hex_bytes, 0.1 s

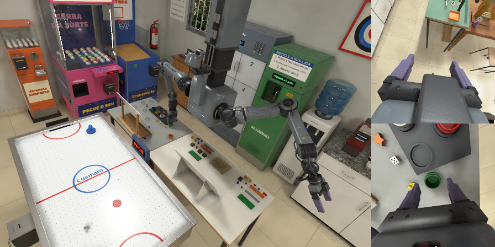R 18 1264 1713, 0 100 0, 87 0 50, 66. L 814 869 611, 48 71 -52, -74 0 -68, 94. Base. Camera 1322, 8 60 80, 99 -13 0

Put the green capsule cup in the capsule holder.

8017F58818008008004B8800800800800800800000800800800
